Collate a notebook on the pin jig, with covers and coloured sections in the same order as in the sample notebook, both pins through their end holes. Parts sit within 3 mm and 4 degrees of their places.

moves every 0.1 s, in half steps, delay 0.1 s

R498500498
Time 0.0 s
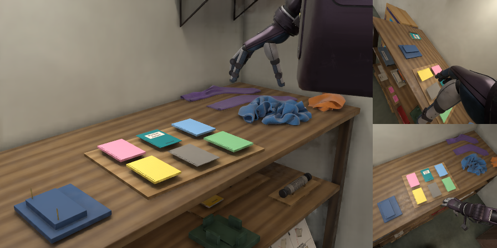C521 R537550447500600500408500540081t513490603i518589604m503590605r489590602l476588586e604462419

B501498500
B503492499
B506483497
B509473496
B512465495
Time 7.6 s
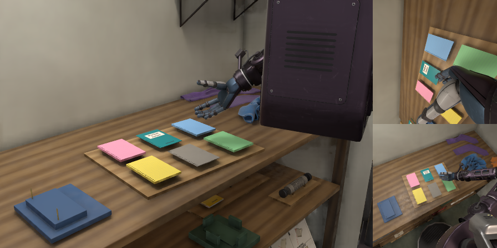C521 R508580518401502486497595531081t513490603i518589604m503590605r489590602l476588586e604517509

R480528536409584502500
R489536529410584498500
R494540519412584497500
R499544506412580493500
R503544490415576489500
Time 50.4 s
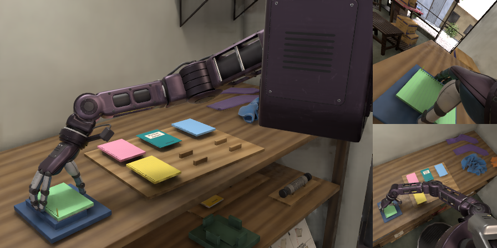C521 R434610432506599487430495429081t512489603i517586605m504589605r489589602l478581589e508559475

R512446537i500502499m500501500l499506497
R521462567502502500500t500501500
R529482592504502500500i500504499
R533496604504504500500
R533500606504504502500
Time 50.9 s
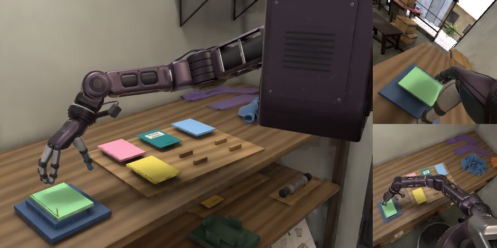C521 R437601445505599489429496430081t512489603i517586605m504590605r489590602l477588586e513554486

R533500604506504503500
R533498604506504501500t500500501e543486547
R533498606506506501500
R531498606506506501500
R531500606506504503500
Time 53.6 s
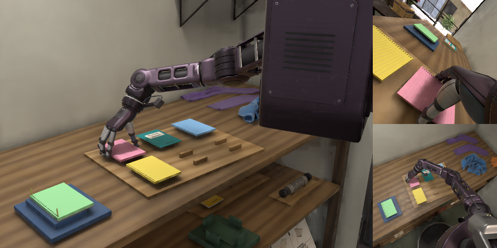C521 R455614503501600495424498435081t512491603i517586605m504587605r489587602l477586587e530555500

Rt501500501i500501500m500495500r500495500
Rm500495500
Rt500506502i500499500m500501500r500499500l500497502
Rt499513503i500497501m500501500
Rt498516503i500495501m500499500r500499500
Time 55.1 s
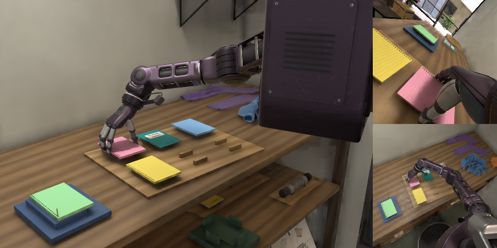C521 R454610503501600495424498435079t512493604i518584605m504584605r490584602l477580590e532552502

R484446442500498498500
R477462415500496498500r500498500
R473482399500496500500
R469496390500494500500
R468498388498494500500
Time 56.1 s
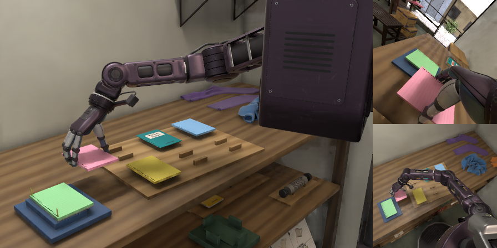C521 R442601461503600495428499430079t512492604i518584605m504584605r489584602l477580590e520552494

R469500392498496500500
R474502405
R480508421t499513503r500497501
R488512446
R491514467
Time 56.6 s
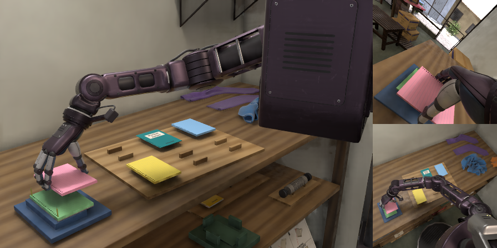C521 R435602436504600495430499428079t512492604i518584605m504584605r489584602l477580590e509554481

R496510483
hold
R502500498
hold
hold
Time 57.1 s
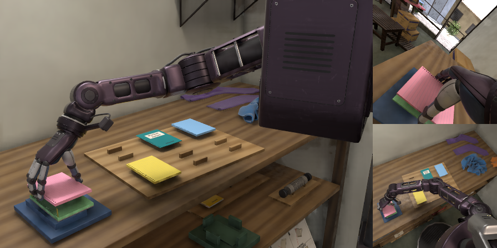C521 R434604432503600494430498428079t512492604i518584605m504584605r489584602l477580590e508555478

R502502498506500503500
R502504498510500505500
R502506498
R500506498
R500508498
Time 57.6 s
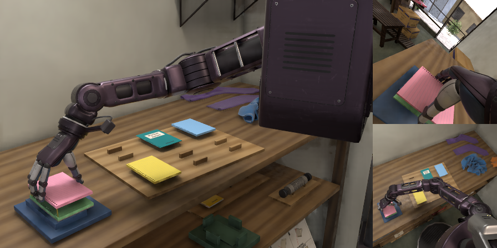C521 R434605432501600498430500428079t512492604i518584605m504584605r489584602l477580590e508555478

R500508496
hold
hold
R502500498502500500500
hold
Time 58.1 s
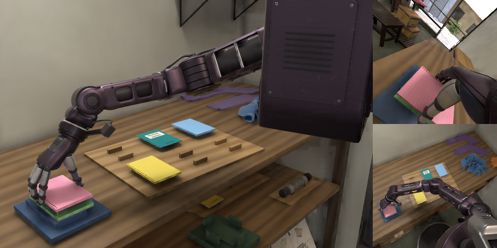C521 R434607432501600498430500428079t512492604i518584605m504584605r489584602l477580590e508556478

hold
R500506498
R500512500
R500516498
R500514498
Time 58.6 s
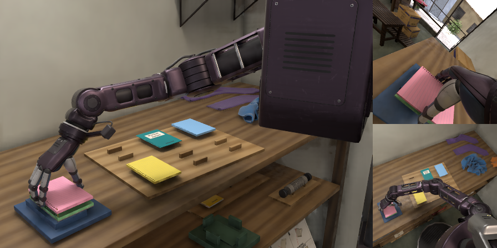C521 R434608432501600499430500428079t512492604i518584605m504584605r489584602l477580590e508556477

R502508498500498500500
Rt499512503i499495502r501498500
R502500500500500500500
R500500498
hold
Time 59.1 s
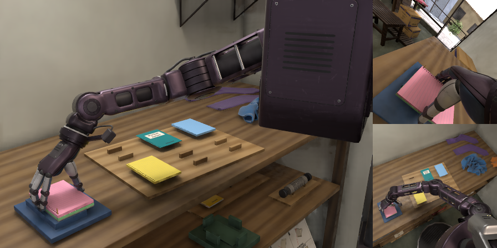C521 R434610432501600499431500428080t512492604i517585605m504584605r490584602l477580590e508557477

Rt500506501i500496501m500497500r500499500
Rt500501500i500501500m500500501r499500500
Rt500498499i500502499m500502500r500502500l500502499
Rm500503500r500503500l500503499
Rt500499500i500501500
Ri500501500m500504500r500504500l500504498
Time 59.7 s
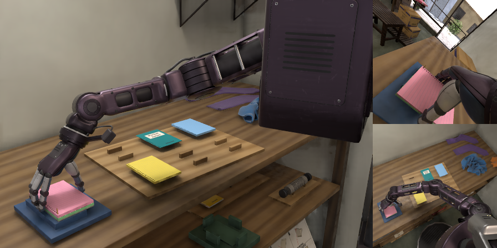C521 R434610432501600499431500428081t512491603i517587605m504586605r489586602l477580590e508557477

Ri500501500l500506497
Rt501500500
Ri501501500
hold
hold
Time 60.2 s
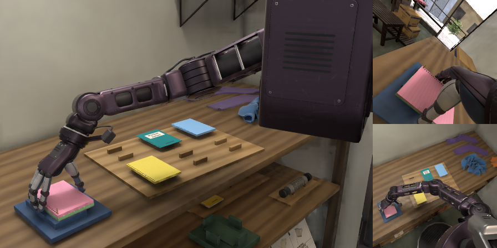C521 R434610432501600499431500428081t513490603i518588605m503590605r489590602l477587586e508557476

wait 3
R502490498
R502474498
R509460507
R522452518
R544460537500502500500e536482562
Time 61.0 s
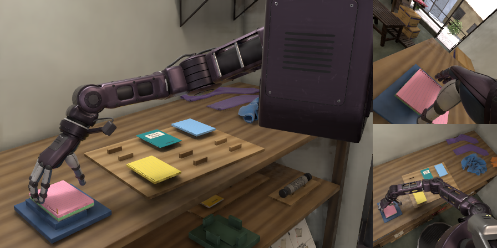C521 R436604434501600499431500428081t513490603i518588605m503590605r489590602l477587586e509555481

R566476557498504500500
R579492569498506500500
R585498573498506498500
R585500571498506498500
R585502571496506498500
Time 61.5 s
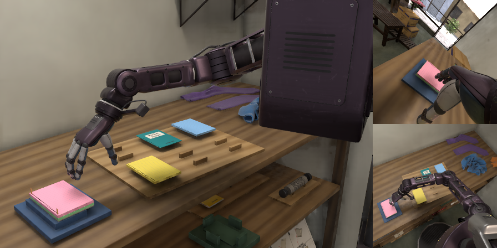C521 R452600449501600498428499431081t513490603i518588605m503590605r489590602l477587586e523554496

R583502571496506498500
R583500571498506498500
R581504571
R576510564498502498500e585476533
R561520551498502498500
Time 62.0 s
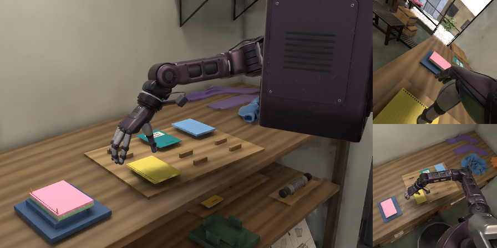C521 R474601469501600496425498434081t513490603i518588605m503590605r489590602l477587586e551550511

R541530532
R520528516
hold
R500504500
hold
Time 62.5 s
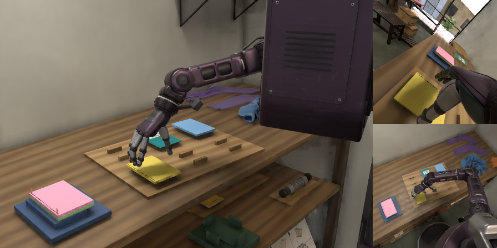C521 R480606474502600495424498435081t513490603i518588605m503590605r489590602l477587586e557550512

hold
R498510498
R498524496
R500532496
R500530498
R500524498
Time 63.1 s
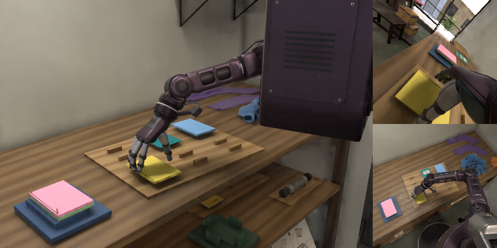C521 R480612473502600495424498435081t513490603i518588605m503590605r489590602l477587586e556552511

R500518498
R500510498
hold
hold
hold
Rt500509501i500495501m500495500r500495500l500497502
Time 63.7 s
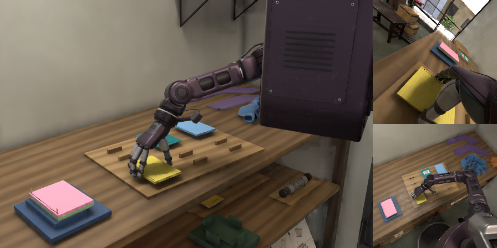C521 R480614473502600495424498435081t513490603i518588605m503590605r489590602l477587586e556554510

Ri500495501
Rt500503501i500499500m500495500r500495500l500497502
Ri500501500m500495500r500495500l500496502
Rm500495500r500495500
Rt500508502m500501500r500499500
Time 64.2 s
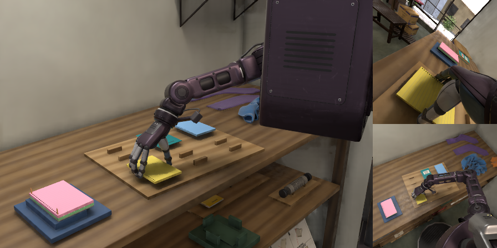C521 R480614473502600495424498435081t513491604i518586605m503583605r489583602l477582589e556554510

Rt500514502i500497501m500501500r500499500
Rt499518502i499494501m500498500r500498501
R500496498t499515502m500495501
R500488498i500493502r501495501
R500486498r501496501
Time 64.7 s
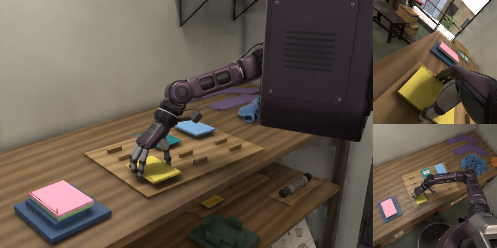C521 R480614473502600496424498435078t513495604i517586605m503585605r489585602l477581589e556553510

Rt498513502m500495500
R500496498
hold
hold
R498480496
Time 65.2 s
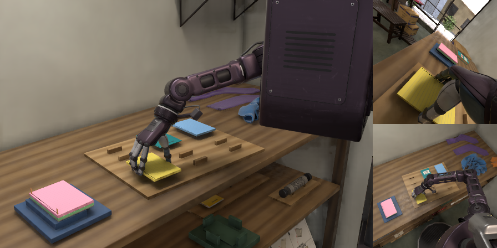C521 R480612473502600496424498435079t512494604i518585606m503584605r490584602l477581589e557553511

R495460493
R478444478500498502500
R460446462500496500500
R436460441500494500500
R423480430t500515502i499495501r500498500
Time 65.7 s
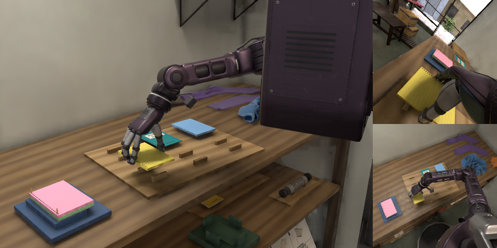C521 R474602469502600495425498434079t512494604i518585606m503584605r490584602l477581589e553551511

R416494423498494500500
R418498423498494500500e406510454
R418500423500494500500
R418498423500494500500
R420498423
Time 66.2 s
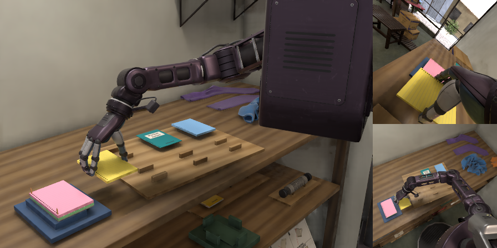C521 R451601448503600494429498430079t512494604i517585605m503584605r489584602l477581589e524554497

R421500425500496502500
R431504434
R443508446
R460512462
R476514477t501514502i500496501r500497501
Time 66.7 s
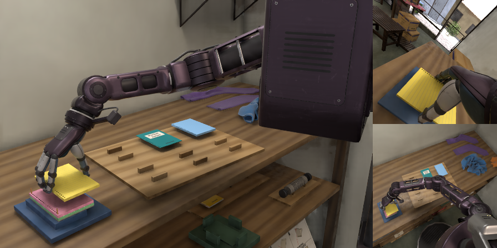C521 R436602434503600494430498428079t512494604i517585605m503584605r489584602l477581589e511554483

R491510491
R498506496
hold
hold
hold
R500500500496500500500
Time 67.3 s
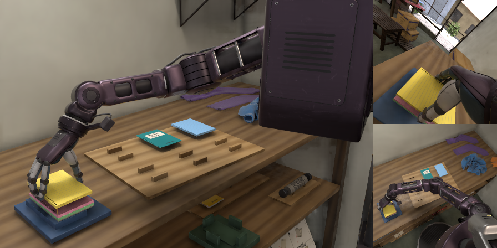C521 R434604432503600494430498428079t513493604i518585605m503584605r489584602l477581589e508555479

R500504500494500497500
R500506498494500497500t499515502m501497500r500498500
R500506496
R500508498
R500508498
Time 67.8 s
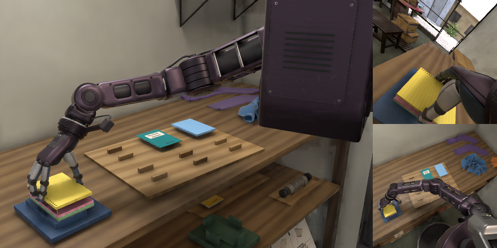C521 R434606432504599491430496428079t512493604i518585606m504584605r489584602l477581589e508556478

hold
hold
R502500498
hold
hold
R500506498
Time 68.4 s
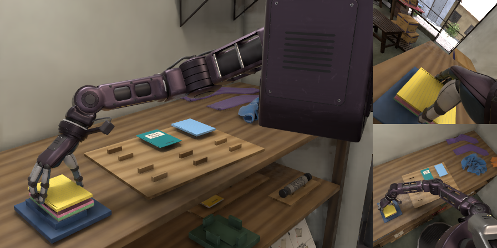C521 R434607432504600491430496428079t512494604i518585606m504584605r489584602l477581589e508556477

R500514498498500498500
R502512498
hold
hold
hold
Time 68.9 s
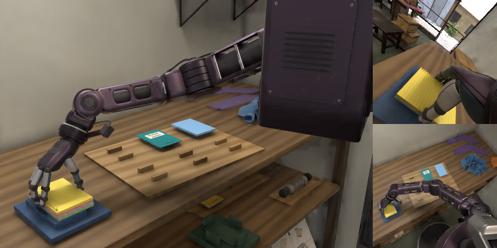C521 R434609432505599490430496428079t512493604i518585605m504584605r489584602l477581589e508557476

Rt500507501i500498500m500498500r500498500
Rt500499500i500501500m500499500r500499500
Rt500498500i500502499m500502500r500502500l500502499
Rt500497499m500505500r500503500l500504498
Rr500504500
Rr500503500
Rt500499500
hold
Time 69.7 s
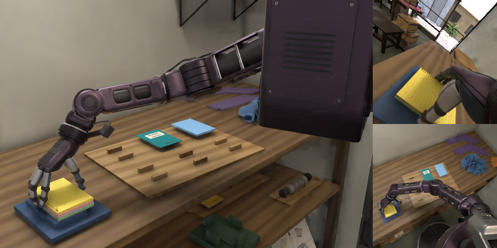C521 R434609432505599490430496428081t513489603i518585605m504589605r489589602l477585587e508557476

Ri500503499
hold
R500490498i500503499
R500472498i500502499
R508460515t500499500r500501500l500502499e507478531
R523460545t501500500
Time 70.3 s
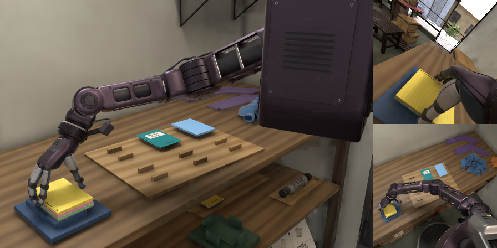C521 R434605432505599490430496428081t513489603i518586605m504589605r489589602l477585587e508555479

R538472574t500501500i500503499l500502499
R548486594500502500500i500504499r501500500
R554496600502502502500
R554498602504504502500
R554500602
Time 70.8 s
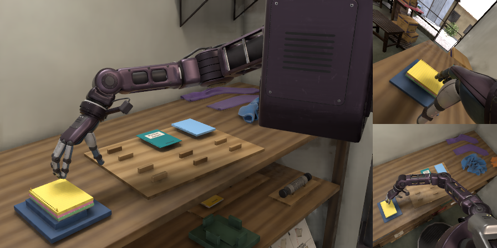C521 R443601451504599491429496429081t513489603i517588605m504589605r490590602l477587586e519554492

R553500604504504500500e565488551
R554500602502504500500e565484547
R552498602504504502500
R553498604
R554500602504504500500
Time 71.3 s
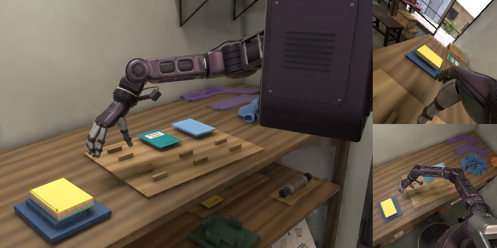C521 R456601477501600493427496432081t512490603i518589604m504589605r490590602l477587586e536551505

R554500602504504500500
R552500602504504500500
R553498604504504502500
R552500602
R550504598502502500500
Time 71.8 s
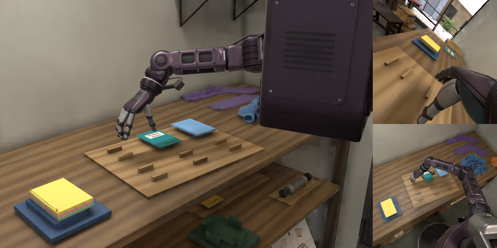C521 R469601504500600496425497434081t512490603i518589604m504589605r490590602l477587586e549549511

R548514594502502500500e511490507
R538526574
R522536543
R508534515
R502520502
